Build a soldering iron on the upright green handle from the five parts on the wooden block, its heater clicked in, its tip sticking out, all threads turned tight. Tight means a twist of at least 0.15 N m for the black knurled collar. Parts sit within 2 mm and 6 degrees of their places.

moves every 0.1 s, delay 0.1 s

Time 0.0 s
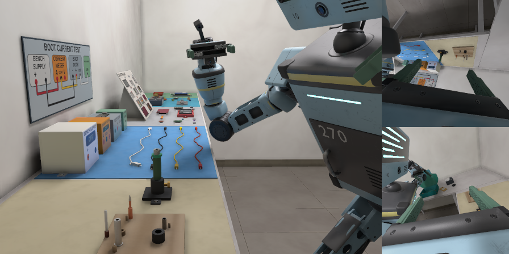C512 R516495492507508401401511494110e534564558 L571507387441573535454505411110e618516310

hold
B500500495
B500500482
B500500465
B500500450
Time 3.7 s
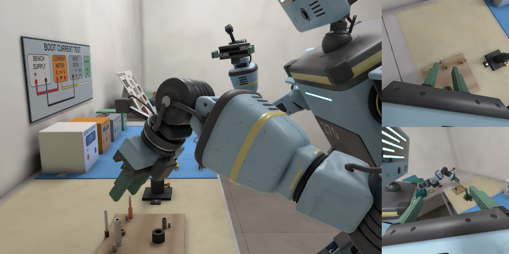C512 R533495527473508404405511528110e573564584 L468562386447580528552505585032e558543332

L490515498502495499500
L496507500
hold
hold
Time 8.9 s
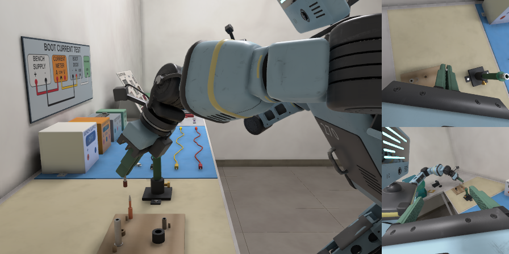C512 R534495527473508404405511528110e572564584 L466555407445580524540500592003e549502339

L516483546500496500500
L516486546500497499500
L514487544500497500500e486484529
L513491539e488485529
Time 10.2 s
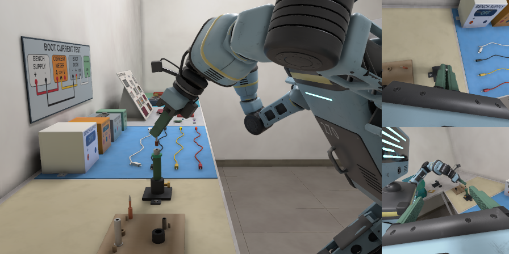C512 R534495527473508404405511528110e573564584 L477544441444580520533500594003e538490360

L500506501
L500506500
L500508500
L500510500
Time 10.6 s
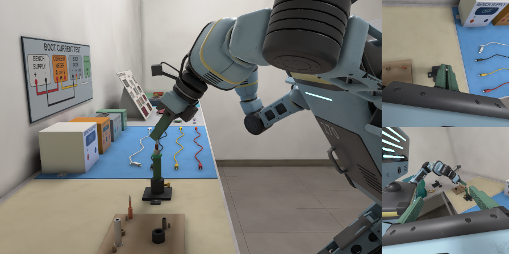C512 R534495527473508404405511528110e573564584 L477547441444580520533500594003e537492361

L500511500
L500512500500500499500
L500516500499500497500e497503504
L499519501
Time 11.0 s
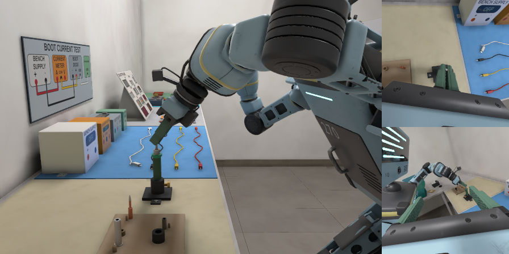C512 R534495527473508404405511528110e573564584 L477549441443580520533500595003e537493360

hold
hold
L500514500
L500509500500500498500
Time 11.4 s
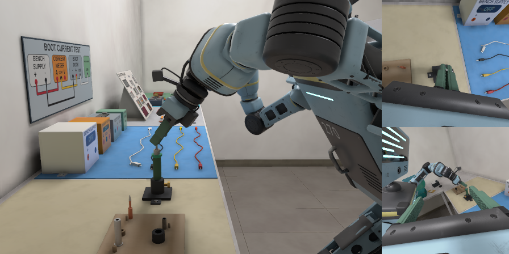C512 R534495527473508404405511528110e573564584 L477549441443580519532500595003e537493361

L500503500500500499500
L500499501
L500498501
hold
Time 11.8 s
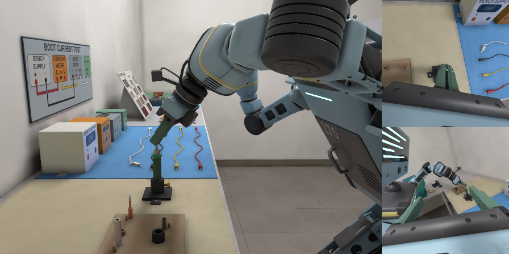C512 R533495527473508404405511528110e573564584 L477549441444580519532500595003e537493361

hold
hold
L500499501500500501529
hold
L500500500
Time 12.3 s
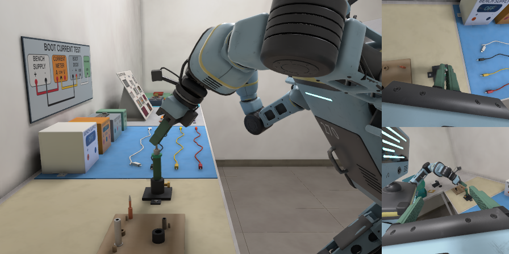C512 R534495527473508404405511528110e573564584 L477549442443580519532500595013e537493361

hold
L501501499
L505501498
L511501494
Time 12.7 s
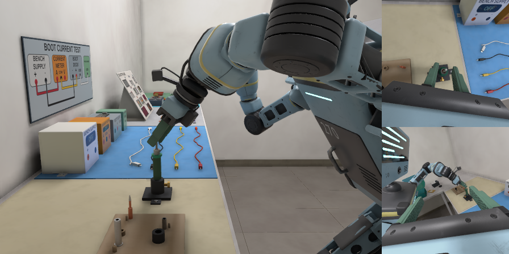C512 R533495527473508404405511528110e573564584 L478549441443580519532500595032e537493361

L520502486500498499500
L527504478500496499500e513498479
L528508468500493499500e517499474
L525512460500490499495e520503469
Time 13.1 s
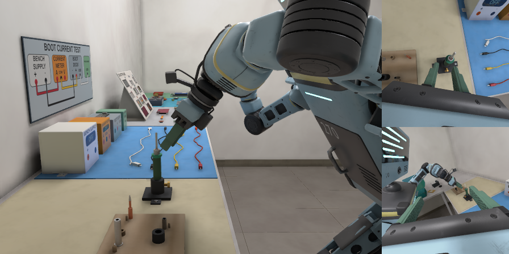C512 R534495527473508404405511528110e573564584 L487551434443580517528500596032e540492355

L519514456500489499500e521508468
L513517453500488498500e521511470
L507519453500488498500e521513472
L503519454499489499500e521515474
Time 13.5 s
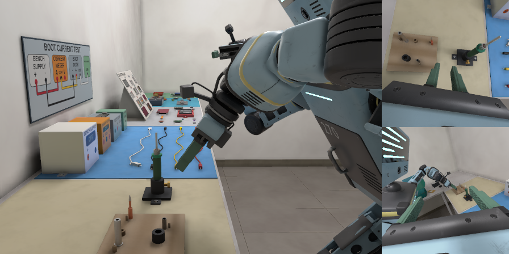C512 R534495527473508404405511528110e573564584 L494557414442581507511499599027e550495341

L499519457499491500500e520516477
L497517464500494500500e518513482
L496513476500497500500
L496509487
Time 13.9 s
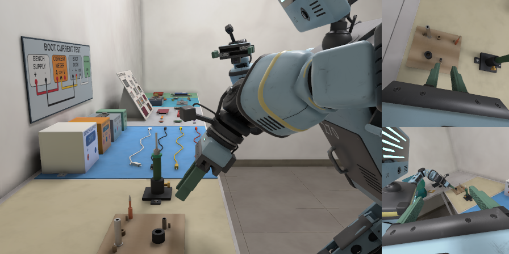C512 R534495527473508404405511528110e573564584 L494564398442582501500500600027e558502331

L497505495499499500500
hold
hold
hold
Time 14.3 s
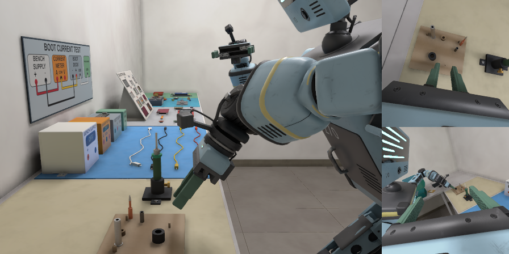C512 R533495527473508404405511528110e573564584 L493567395442582499499500600027e560503329

hold
L494498503501501500505
L487497507
L478497513500503501500
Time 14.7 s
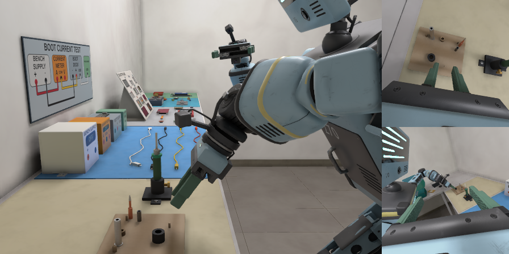C512 R534495527473508404405511528110e573564584 L491566395442582500499499600032e559503330

L471498518499504501500
L475501515500503501500
L484504509500502501500
L493503503
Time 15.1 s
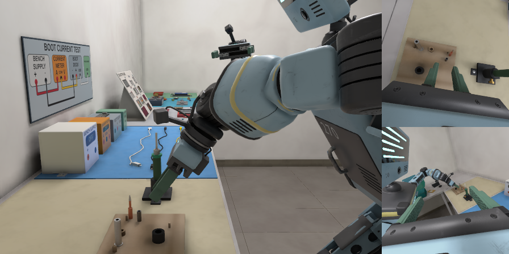C512 R533495527473508404405511528110e573564584 L481566402441581502504500600032e552503336

L498501501500501500500
Le500497501
L500500500
hold
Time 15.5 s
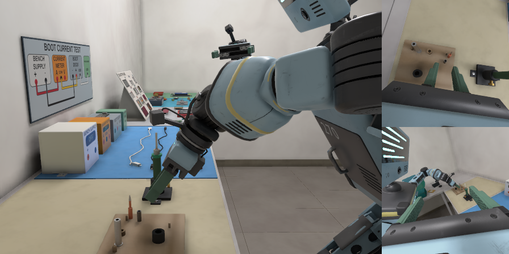C512 R534495527473508404405511528110e573564584 L480567402441581503505500600032e550503337

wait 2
L497505500
L492511500
L487519501
L483523501
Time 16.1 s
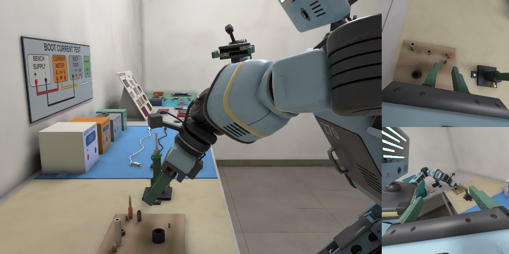C512 R534495527473508404405511528110e573564584 L478569402441581503505500600032e549504338

L486520501
L491513501e493504507
L495506500
hold
